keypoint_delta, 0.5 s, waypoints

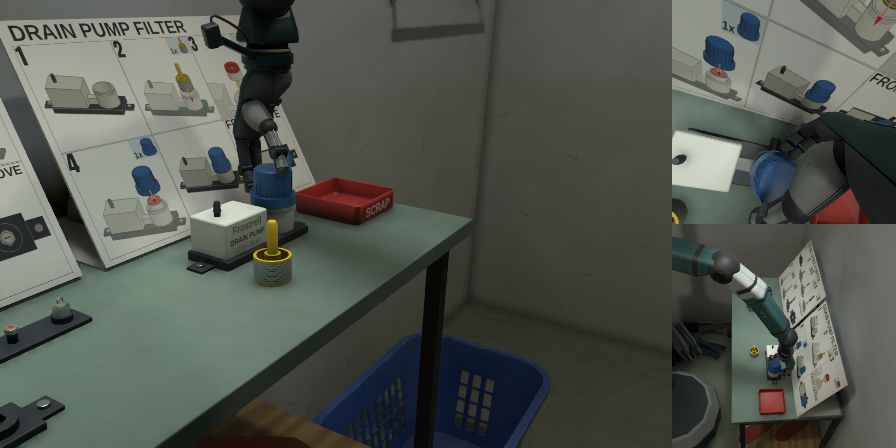R -81 226 804, 30 80 -52, -40 60 69, 73, tips 16 3 125, 21 91 125, 4 90 125. Base. Camera 1122, 1 33 94, 100 -2 0

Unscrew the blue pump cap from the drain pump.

R576500504285498492433503501t500500500i500500500m500500500 B500500500
